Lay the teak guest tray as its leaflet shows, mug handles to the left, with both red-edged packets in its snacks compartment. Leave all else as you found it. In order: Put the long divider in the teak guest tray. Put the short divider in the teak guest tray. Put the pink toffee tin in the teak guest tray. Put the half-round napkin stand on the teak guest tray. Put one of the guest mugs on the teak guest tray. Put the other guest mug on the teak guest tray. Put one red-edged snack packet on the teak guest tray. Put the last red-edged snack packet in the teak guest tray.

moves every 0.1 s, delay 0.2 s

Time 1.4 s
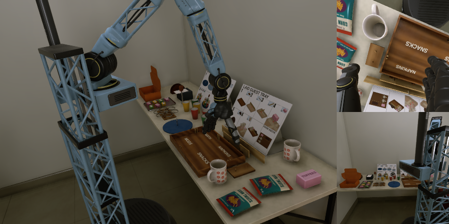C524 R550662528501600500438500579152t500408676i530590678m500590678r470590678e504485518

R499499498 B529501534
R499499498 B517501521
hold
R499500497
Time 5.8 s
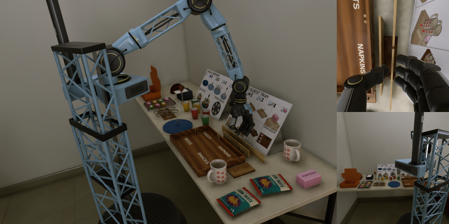C524 R581685564500600500594500534013t500480676i530516678m500516678r470516678e534510576

R501522500t500498502r500503501
R499520501
R500514501i500502501m500502501
R500507500
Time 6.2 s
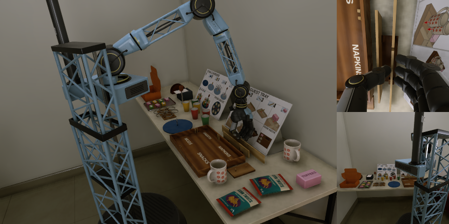C524 R581692563500600500594500534007t500484674i530514677m500514677r470514677e537516575

hold
hold
hold
R500500500t500503500i500497500m500497500r500497500
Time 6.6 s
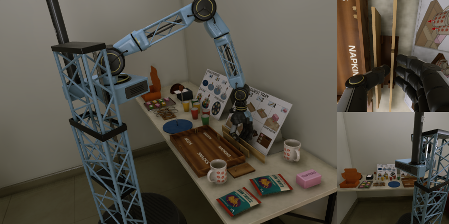C524 R581696563500600500594500534012t500481676i530517678m500517678r470516678e538520575

Rt500505500i500496500m500496500r500495500
R500501500i500495500m500495500
Rt500505500i500495500m500495500r500495500
Rt500499500i500495500m500495500r500498500
Rt500499500i500499500m500499500r500500499
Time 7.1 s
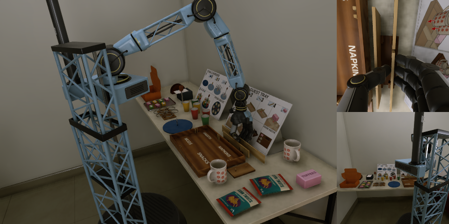C524 R581696563500600500594500534005t500485676i530513678m500513678r470513678e538520575

Rt500511496i500496498m500495498r500495498
Rt500523489i500491495m500491495r500489495
Rt500531483i500486493m500486493r500484493
Rt500528484
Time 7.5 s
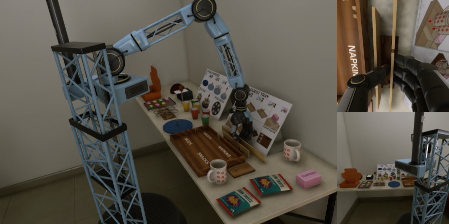C524 R581696563500600500594500534003t500484676i530511678m500511678r470511678e538520575

Rm500485494r500484493
Rt500527485i500486494
hold
hold
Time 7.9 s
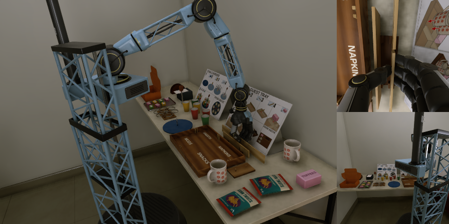C524 R581696563500600500594500534000t500488675i530510677m500511677r470511677e538520575

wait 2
R500494500
R500484500
R495472500
R487462501
R473465502500499502500
R457478503500499503500
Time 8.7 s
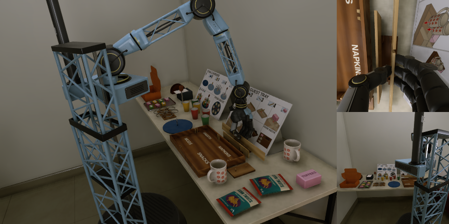C524 R581692563500600500594500534000t500488675i530510677m500510678r470510677e536515575

R445492504500499504500
R442497505500499504500
R443497506500499504500
R447498505500500504500
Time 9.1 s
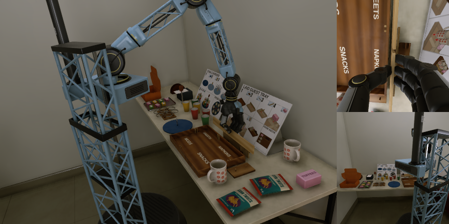C524 R565681564497600500594502535000t500488675i530510677m500510678r470510677e530502574

R457501504500500503500
R473504502500500502500
R487505501
hold
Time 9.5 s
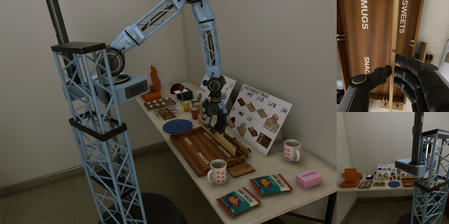C524 R543680565493600500593506535000t500488675i530510677m500510678r470510677e528497571

hold
R500500500500500501500
hold
hold
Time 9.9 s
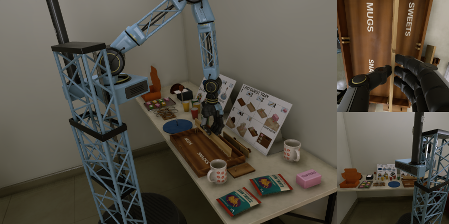C524 R540682565492600500593507535000t500488675i530510677m500510678r470510677e528498571

R500508503500501501500
R499516505500502502500
R499516505500502501500
R500509502
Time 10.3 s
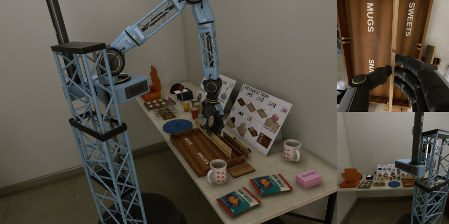C524 R540683566491600500593508535000t500488675i530510677m500510678r470510677e529499572

R501503498
R501502497
R501503498499500500500
R499504500497500499500
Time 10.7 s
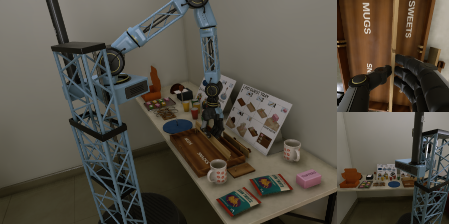C524 R540687567490600500594509533000t500488675i530510677m500510678r470510677e531504572

R500504501498500498500
R500503501500500497500
R498503500502500494500
R495504500503500491500
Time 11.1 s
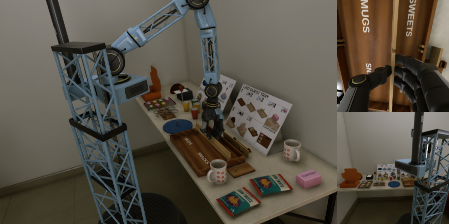C524 R540689567492600498594509533000t500488675i530510677m500510678r470510677e532505574

R496502500502500493500
hold
hold
hold
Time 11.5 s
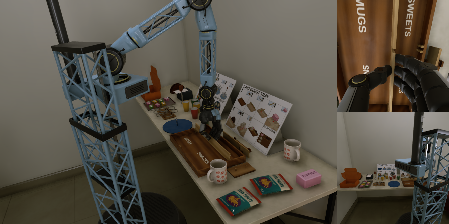C524 R539690567500600500594500533000t500488675i530511677m500510678r470510677e533505562

R498506499502500496500
R497511500503500493500
R497513500t500526486m500484493r500483493
R499510501501500498500
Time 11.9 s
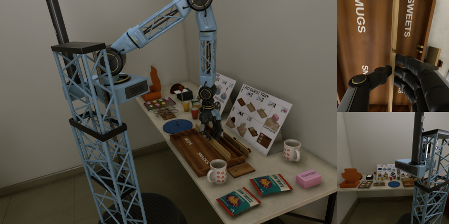C524 R539691567503600501594497533000t500488675i530511678m500511678r470511677e534506558

R500508502
R500505501
R500504501
hold
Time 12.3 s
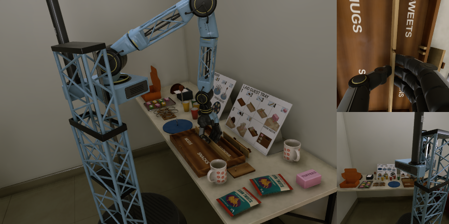C524 R538695567507600503594492533000t500487675i530510677m500510678r470510678e536511550

hold
Rt500520490i500489495m500488494r500488494
R501500501t500507497i500496498m500496498r500496498
Rt500499500i500501500m500501500r500501500
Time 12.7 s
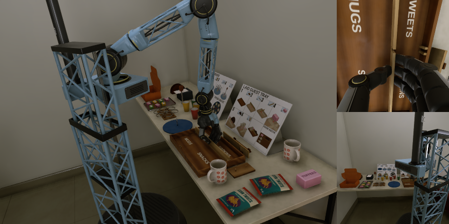C524 R538696567507600503594492533000t500487675i530510677m500510678r470510678e536512550

hold
Ri500501500m500501500r500501500
Rt500500499i500501500m500501500r500501500
R500500500t500498500i500503500m500503500r500503500
R500497500t500498499
R500489500
R505480500
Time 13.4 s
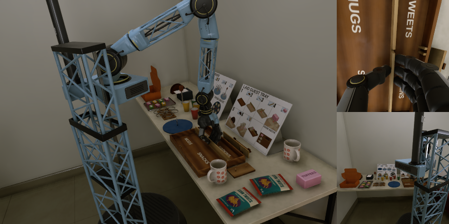C524 R538696567507600503594492533006t500484675i530513678m500513678r470513678e536512550

R518476501499500501500
R533478503499500502500t500500501i500501500m500502500r500502500
R546486505499499504500t500499501
R551493504498499504500i500502500
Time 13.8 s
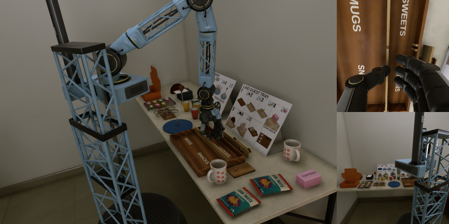C524 R543688567507600503594493533009t500483675i530515678m500515678r470514678e533505553

R552496504498500504500
R544498504498500503500
R530502502
R516506501e503511515
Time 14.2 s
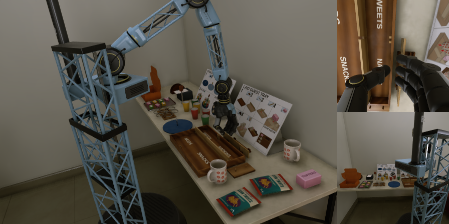C524 R563685570501600501594499534011t500482675i530516678m500516678r470516678e531503571

R506505500500500500500e502507508
Re501503503
hold
hold
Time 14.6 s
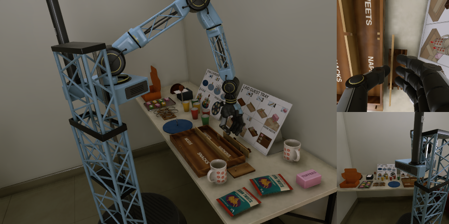C524 R569687570500600500594500534011t500482675i530517678m500516678r470516678e532508579

R500506499
R500512499
R500518499
R501519500
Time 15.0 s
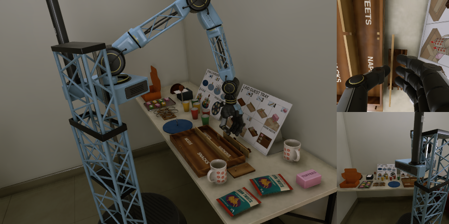C524 R569687570500600500594500534011t500482675i530517678m500516678r470516678e533508578

R500517500
R500512500
R499507499
hold
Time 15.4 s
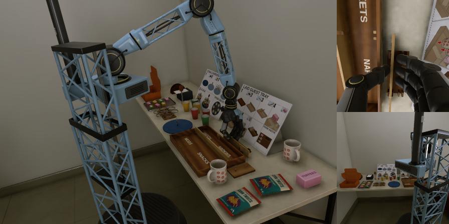C524 R569695570500600500594500534011t500482675i530517678m500516678r470516678e536514577

R500500500
hold
Rt500501500i500499500m500498500r500499500
Rt500504500i500496500m500495500r500496500
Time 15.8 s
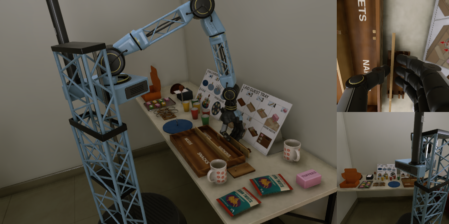C524 R569696570500600500594500534011t500482675i530517678m500516678r470516678e536516577

R500500500
Rt500504500i500496500m500495500r500496500
Rt500504500i500496500m500495500r500495500
Rt500499500i500496500m500499500
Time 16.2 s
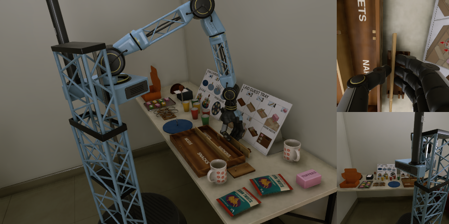C524 R569696570500600500594500534005t500485676i530514678m500513678r470513678e536516577

Ri500495500r500499500
Rt500506498i500498499m500496498r500498499
Rt500518492i500494497m500490496r500493497
Rt500528485i500489494m500485493r500487494
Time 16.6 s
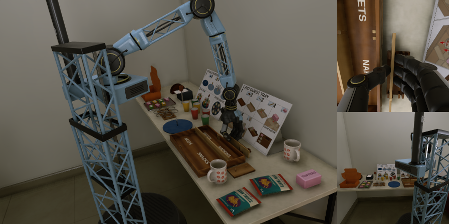C524 R569696570500600500594500534004t500484676i530511678m500511678r470511678e536516577

Rt500529484i500486493m500484493r500485493
hold
Rm500484493
hold
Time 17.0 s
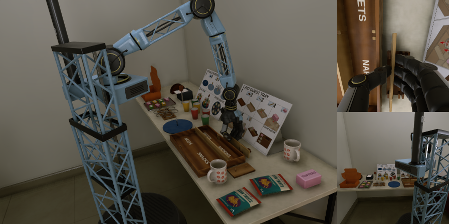C524 R569697570500600500594500534000t500487675i530510677m500510678r470510678e537516577

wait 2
R500498500
R500490500
R499480500
R495467500499497500500
R489462501499491500500
R476471502499481501500
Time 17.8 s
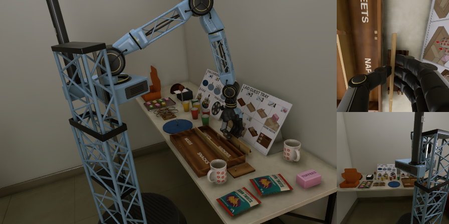C524 R569691570500600501594500534000t500487675i530510677m500510678r470510678e535513577

R464487503499471501500
R458498503498466501500
R457499504498466501500
R456498504498466501500
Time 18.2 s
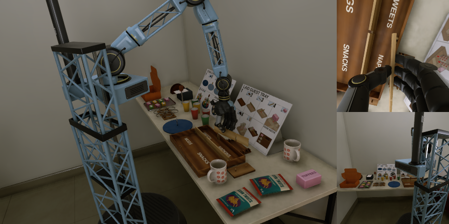C524 R560682570500600499583501556000t500487675i530510677m500510678r470510678e529501576

R457498503498466501500
R458498503498466501500
R457498504498466502500
R456498504498466502500
